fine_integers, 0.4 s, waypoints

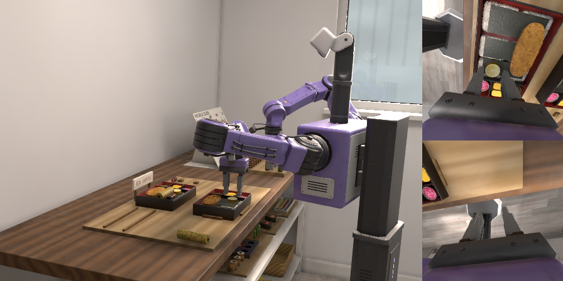R 342 -109 134, 0 0 -100, 24 -97 0, 42. L 363 142 77, 0 0 -100, 97 24 0, 39. Base. Camera -483 1596 542, 54 -83 -17, -83 -55 4
34175,-10926,13366,31168,3719,-57,4200,36331,14234,7663,19359,24693,-43,3883,0,0,0

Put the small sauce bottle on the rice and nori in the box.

34181,-10937,13375,31170,3720,-54,4200,36338,14176,8874,19365,24692,-50,3883,-1,0,-3
